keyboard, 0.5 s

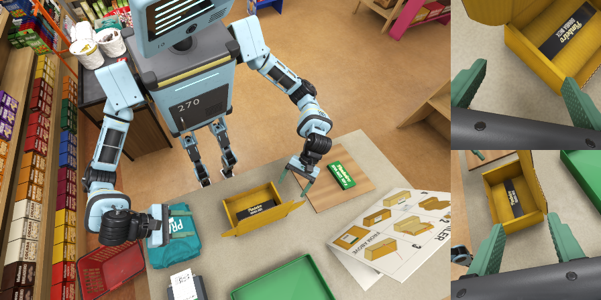R -165 673 133, 78 61 15, 18 1 -98, 50. L 208 836 303, -39 76 -52, -80 -1 59, 88. Base. Camera 951, -7 86 51, 100 8 0

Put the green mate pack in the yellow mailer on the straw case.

L> d87 r7 w34 q21
